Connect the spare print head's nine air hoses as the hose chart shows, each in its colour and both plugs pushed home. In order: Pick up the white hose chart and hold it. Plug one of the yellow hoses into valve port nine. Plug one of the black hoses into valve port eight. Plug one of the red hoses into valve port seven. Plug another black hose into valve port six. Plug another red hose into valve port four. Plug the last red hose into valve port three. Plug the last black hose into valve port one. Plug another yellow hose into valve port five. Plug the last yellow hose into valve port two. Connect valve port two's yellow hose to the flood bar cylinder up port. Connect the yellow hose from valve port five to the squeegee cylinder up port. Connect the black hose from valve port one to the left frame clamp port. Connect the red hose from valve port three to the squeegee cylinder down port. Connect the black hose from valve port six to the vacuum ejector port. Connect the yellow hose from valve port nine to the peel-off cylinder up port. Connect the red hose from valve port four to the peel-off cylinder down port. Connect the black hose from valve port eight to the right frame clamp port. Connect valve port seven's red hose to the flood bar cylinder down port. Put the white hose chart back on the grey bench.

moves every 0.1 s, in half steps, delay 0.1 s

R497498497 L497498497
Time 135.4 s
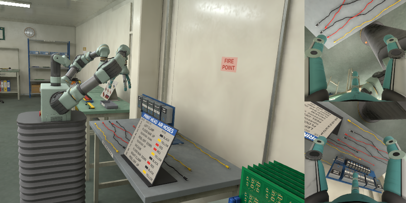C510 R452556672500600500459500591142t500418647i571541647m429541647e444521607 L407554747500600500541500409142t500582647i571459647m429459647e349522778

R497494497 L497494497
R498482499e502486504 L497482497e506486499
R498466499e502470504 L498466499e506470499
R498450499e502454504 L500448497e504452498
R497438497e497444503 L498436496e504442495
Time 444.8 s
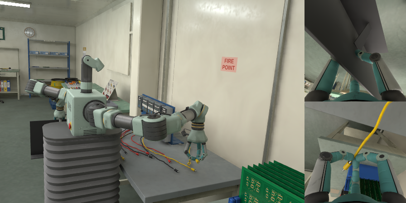C510 R559618528503599489599499517002t500488632i507506632m496505633e507570487 L321650740488597522544525414000t500507646i505494646m496494645e305563667

R401472420499484502500
R397474422499484502500
R397474422499484502500
R399476423499484502500
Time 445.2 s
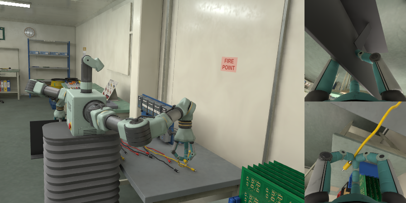C510 R542613515504599488597499526002t500488632i506506632m496505633e492572474 L321650740488597522544525414000t500507646i505494646m496494645e305563667

R402476427501484503500
R410478433501484503500e404516459 Le501494498
R426482442499488502500e415506464
R446486456499490502500e434498475
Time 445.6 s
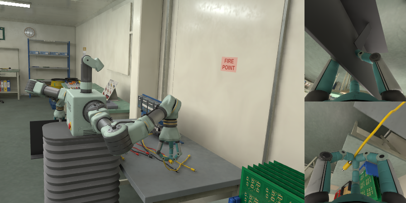C510 R523609501505599489593499536002t500488632i506506632m496505633e471576463 L321650740488597522544525414000t500507646i505494646m496494645e305563667

R470492475e462496486
R488496488e484496492
Re496496498
hold
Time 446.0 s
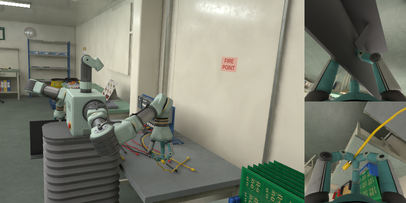C510 R518608497505599489592500540002t500488632i506506632m496505633e466576461 L320650740488597522544525414000t500507646i505494646m496494645e305563667

hold
hold
hold
hold
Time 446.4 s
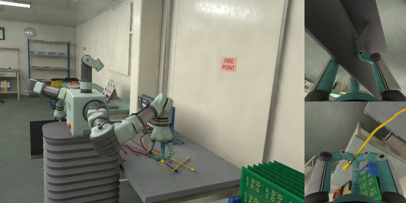C510 R518608497505599489592500539002t500488632i506506632m496505633e466576461 L321650740488597522544525414000t500507646i505494646m496494645e305563667

hold
hold
B500504500
B500511500
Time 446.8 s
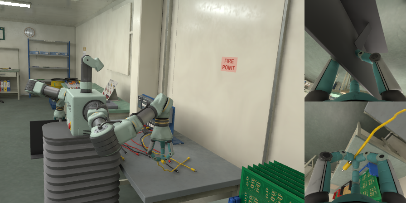C510 R518608497504599489592500539002t500488632i506506632m496505633e466576461 L321650740488597522544525414000t500507646i505494646m496494645e305563667

B499520499
B498527499
B498534499
B498540499
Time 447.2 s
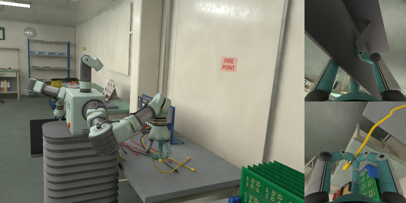C510 R515608502504599489592500539002t500488632i506506632m496505633e462576468 L318649746488597522544526414000t500507646i505494646m496494645e302563675

B498546498
B498552498
B498557498
B497560499
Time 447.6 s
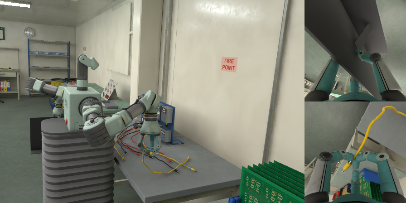C510 R505608520504599489592500539002t500488632i506506632m496505633e452576485 L309649764488597523544526414000t500507646i505494646m496494645e293563692

B497563498
B497566498
B497568498
B497569498
